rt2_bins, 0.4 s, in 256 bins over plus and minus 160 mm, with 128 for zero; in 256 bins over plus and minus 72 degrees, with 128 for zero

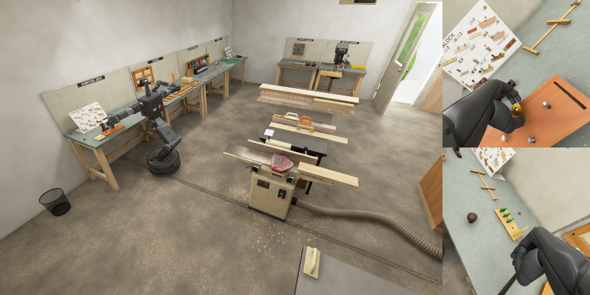R 336 -430 1067, 0 0 -100, 88 47 0, 0, tips 21 44 80, 17 48 125, 6 44 75, -10 40 67, -22 38 60. L 383 393 909, -1 0 -100, -98 18 1, 30, tips 15 -24 124, 24 -69 126, 7 -70 125, -10 -40 66, -21 -39 59. Base. Camera -1996 1817 2289, 37 -71 -59, -89 -45 -1

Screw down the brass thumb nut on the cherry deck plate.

0 128 128 128 128 128 128 255 128 128 128 128 128 128 128 128 128 128 128 128 128 128 128 128 128 129 128 128 191 203 128 124 128 128 133 128 128 132 128 128 128 128 128 128 128 128 128 128
